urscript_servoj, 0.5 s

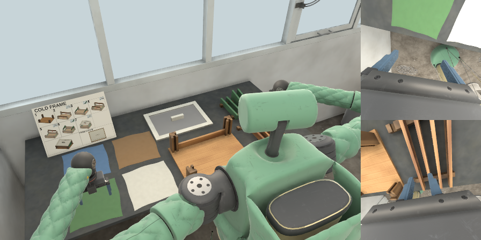R joints 63 84 -70 123 90 -81 40, 577 -467 173, 1 14 -99, -4 -99 -14, 36. L joints 89 109 -90 136 -90 89 -153, 395 569 233, 0 0 -100, 0 -100 0, 110. Torso joints 698. Base. Camera -419 497 1235, 72 -29 -63, -39 -92 -3
servoj([1.1057, 1.4645, -1.2176, 2.1400, 1.5769, -1.4103, 0.7032]) # right
rq_move(172) # right
servoj([1.5483, 1.8986, -1.5647, 2.3778, -1.5744, 1.5538, -2.6657]) # left
rq_move(0) # left
set_torso([0.698])
set_base([0.000, 0.000, 0.0000])

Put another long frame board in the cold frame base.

servoj([1.5125, 1.4165, -1.6318, 2.1370, 1.5775, -1.4093, 0.7401]) # right
servoj([1.5503, 1.8987, -1.5611, 2.3779, -1.5708, 1.5578, -2.6658]) # left
set_torso([0.696])
set_base([0.000, 0.000, -0.0005])
